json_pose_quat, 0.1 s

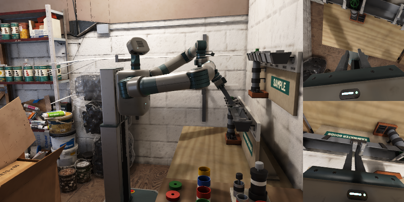R 673 -31 345, 54 0 -84, 0 100 0, 10. L 482 209 446, 0 0 -100, 38 -92 0, 36. Base. Camera 516 -1573 640, -22 96 -18, 98 22 -3
{"right": {"position": [0.673, -0.031, 0.345], "rotation": [0.282, 0.002, 0.960, 0.000], "gripper": 0.010}, "left": {"position": [0.482, 0.209, 0.446], "rotation": [0.000, 0.981, 0.195, 0.000], "gripper": 0.036}, "base": [0.000, 0.000, 0.000]}

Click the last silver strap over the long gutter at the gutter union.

{"right": {"position": [0.697, -0.033, 0.340], "rotation": [0.287, 0.001, 0.958, 0.001], "gripper": 0.000}, "left": {"position": [0.481, 0.209, 0.446], "rotation": [0.001, 0.981, 0.195, -0.001]}}
